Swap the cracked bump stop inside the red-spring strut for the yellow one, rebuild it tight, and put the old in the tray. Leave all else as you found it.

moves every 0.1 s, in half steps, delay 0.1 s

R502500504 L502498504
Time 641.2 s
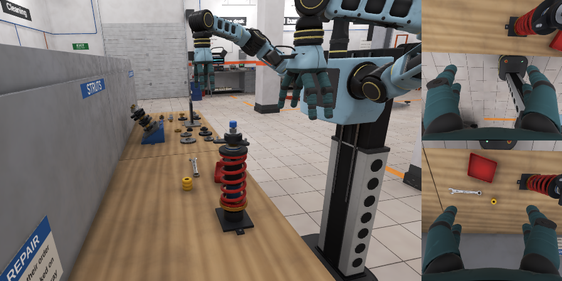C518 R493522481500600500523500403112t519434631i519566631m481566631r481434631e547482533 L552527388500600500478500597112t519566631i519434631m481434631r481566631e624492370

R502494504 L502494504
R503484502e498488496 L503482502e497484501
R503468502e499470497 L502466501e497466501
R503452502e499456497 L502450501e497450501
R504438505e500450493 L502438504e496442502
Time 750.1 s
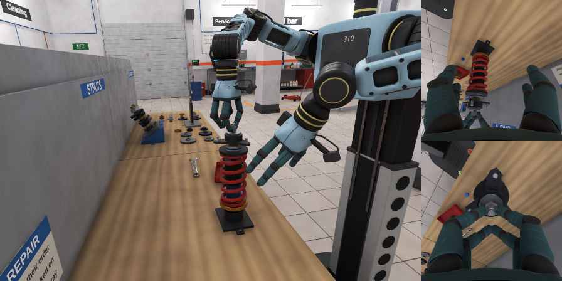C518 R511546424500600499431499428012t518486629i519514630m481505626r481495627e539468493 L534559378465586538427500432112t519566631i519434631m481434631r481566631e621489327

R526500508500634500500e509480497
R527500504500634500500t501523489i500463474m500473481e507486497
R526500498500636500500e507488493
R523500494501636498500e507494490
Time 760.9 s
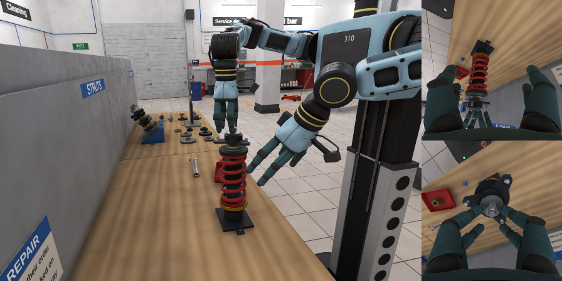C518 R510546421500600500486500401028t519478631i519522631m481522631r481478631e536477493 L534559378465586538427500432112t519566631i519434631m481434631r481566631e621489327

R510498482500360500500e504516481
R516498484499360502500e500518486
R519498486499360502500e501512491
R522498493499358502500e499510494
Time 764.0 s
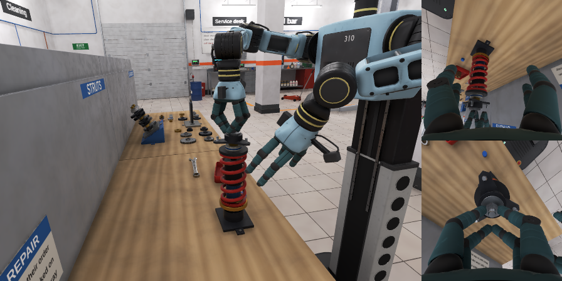C518 R512546417500600500579500438014t519486631i519516631m481507628r481493628e536480490 L534559378465586538427500432112t519566631i519434631m481434631r481566631e620489327

R494498523500640500500i500489496
R499498523500642500500m500498499r500502499e500486514
R503498524500642500500i500490497m500499500r500501500e501480513
R507498525500642500500t500506498i500492497m500501500r500499500e501478516
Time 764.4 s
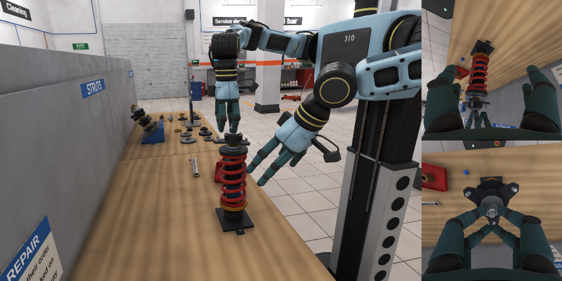C518 R510546421500600500504500400014t519485631i519516631m481507628r481493628e536478492 L534559378465586538427500432112t519566631i519434631m481434631r481566631e620489327

R511498522500640500500t500505498i500494498m500503501r500497501e503476514
R515498520500640500500t500504499i500495499m500504501r500496501e504476512
R518498517500640500500t500503499i500496499m500504501r500496501e504478508
R521498512500642500500t500505498i500493498m500501500r500499500e508476503
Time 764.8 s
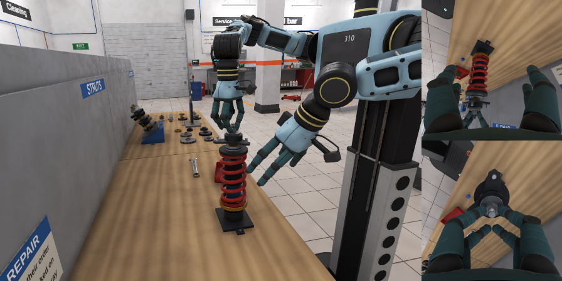C518 R512546424500600500426500433015t519485631i519516631m481509629r481491629e536473495 L534559378465585538427500432112t519566631i519434631m481434631r481566631e620489327

R523498509500642500500m500499499r500501499e509474497
R525500503498642499500t500508497i500490496m500495498r500505498e512472493
R523498499498642499500t500510496i500487495m500493497r500507497e515470486
R522498493498640499500t500511496i500484494m500491497r500509497
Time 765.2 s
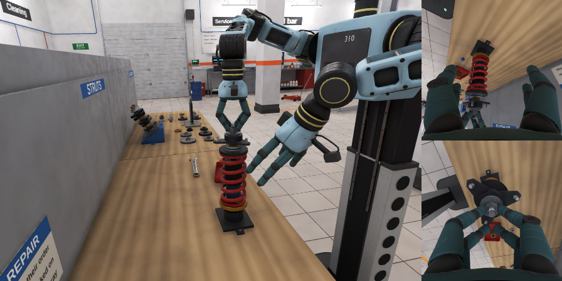C518 R515546425500600500401500513015t519485631i519516631m481510629r481490629e538468496 L534559378465585538427500432112t519566631i519434631m481434631r481566631e620489327

R520498489500640500500
R516498487500638500500i499486494m500495498r500505498e518480471
R511498488500620500500t500509497i499487495m500497499r500503499e518482471
R507498490500594500500t500506498i500491497m500499499r500501499e515486474
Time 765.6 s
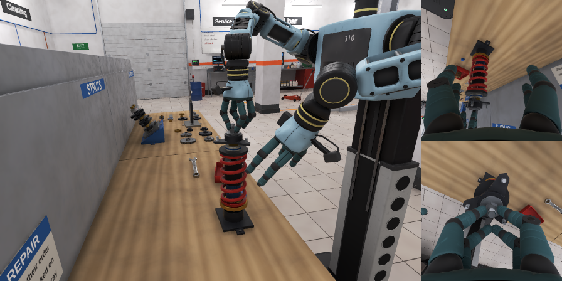C518 R518546423500600500446500584014t519485631i519515631m481506628r481494628e541464492 L534559378465586538427500432112t519566631i519434631m481434631r481566631e620489327

R505498496500558500500t500502499i500497499m500499500r500501500
R503498499t500499500i500501500m500501500r500499500
Rt500497500i500503500m500503500r500497500
Rt500496500i500505500m500505500r500495500
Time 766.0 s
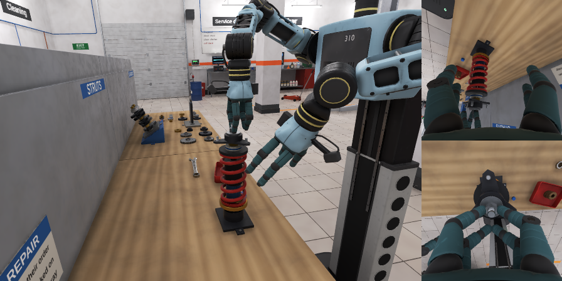C518 R519546421500600500487500599016t519484631i519516631m481507628r481493628e543461489 L534559378465586538427500432112t519566631i519434631m481434631r481566631e620489327

Rt500494500i500508500m500510502r500490502
Ri500504500m500511502r500489502
Rt500498499m500510502r500490502
hold
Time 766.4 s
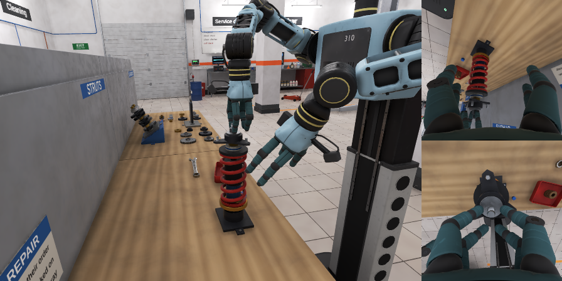C518 R519546421500600500487500599028t519478632i519522631m481515629r481485629e543462489 L534559378465586538427500432112t519566631i519434631m481434631r481566631e620489327

Rm500504501r500496501
R502498504500496500500
R502498508500474500500
R499498512500444500500t500500501
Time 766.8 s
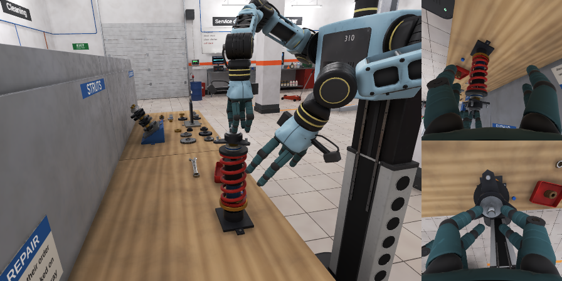C518 R519546421500600500486500599028t519478631i519522631m481521631r481479631e543462489 L534559378465586538427500432112t519566631i519434631m481434631r481566631e620489327

R496500517500408500500
R492500519498382499500e483522525
R488500521498366499500e483524525
R485500519500360500500e484526520
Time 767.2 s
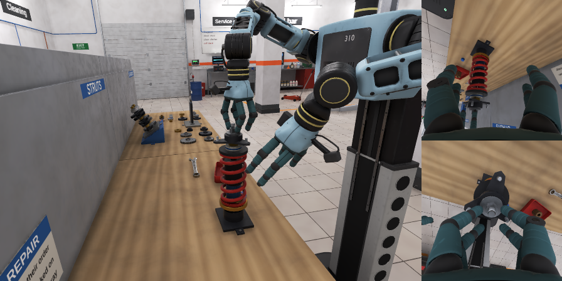C518 R518546423500600500442500581028t519478631i519522631m481522631r481478631e540464492 L534559378465585538427500432112t519566631i519434631m481434631r481566631e620489327

R482498512499360502500e483530518
R481500506499360502500e484532509
R479498502500360500500e488532504
R480498498500358500500e491532496
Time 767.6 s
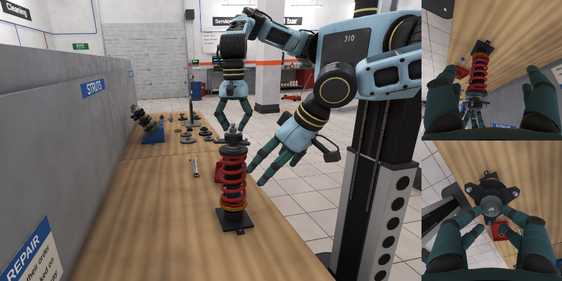C518 R515546425500600500400500509028t519478631i519522631m481522631r481478631e538469496 L534559378465585538427500432112t519566631i519434631m481434631r481566631e620489327

R482500495500358500500e492532490
R484500489500358500500e496530485
R489498485499360502500e497526483
R492500483499360502500e498526479
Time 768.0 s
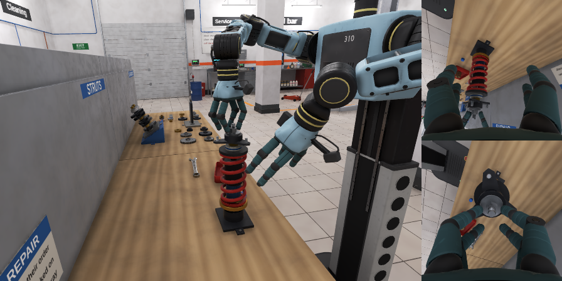C518 R511546424500600500429500429028t519478631i519522631m481522631r481478631e536474495 L534559378465586538427500432112t519566631i519434631m481434631r481566631e621489327

R495500482499360502500e499524480
R501500481500358500500e502522480
R506498480500358500500e503520478
R510498482500360500500e502520482
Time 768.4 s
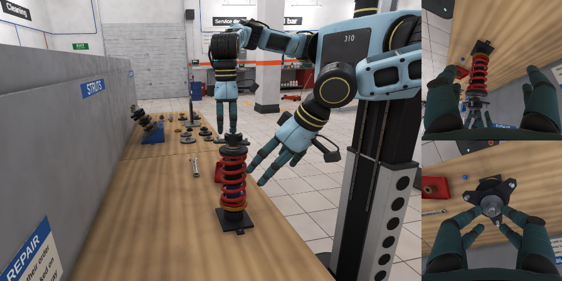C518 R510546420500600500509500400028t519478631i519522631m481522631r481478631e536478492 L534559378465586538427500432112t519566631i519434631m481434631r481566631e620489327

R516498484499360502500e501518488
R518500488499360502500e501512491
R522500493499358502500e498512492
R524500497500358500500e499508497
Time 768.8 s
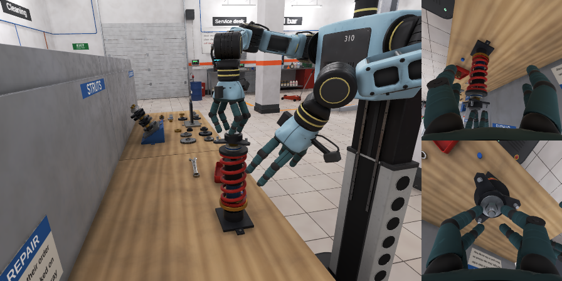C518 R512546417500600500582500442028t519478631i519522631m481522631r481478631e536481490 L534559378465586538427500432112t519566631i519434631m481434631r481566631e620489327

R523498501500360500500e498508503
R524498504500364500500e498504506
R519498508500382500500
R516498509500406500500t500506499i500495500m500496500r500504500
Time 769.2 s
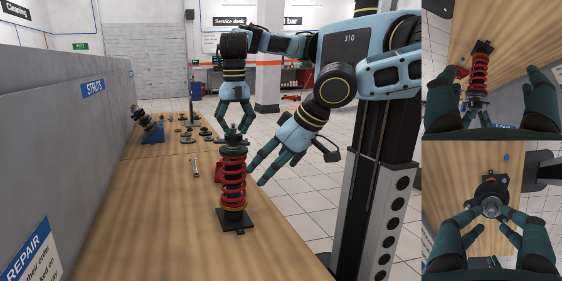C518 R516546416500600500597500525028t519478631i519522631m481522631r481478631e536482490 L534559378465586538427500432112t519566631i519434631m481434631r481566631e620489327

R512498508500442500500
R505500506t500506500i500495500m500496500r500504500
Rt500504500i500495500m500496500r500504500
Rt500499500i500496500m500496500r500504500
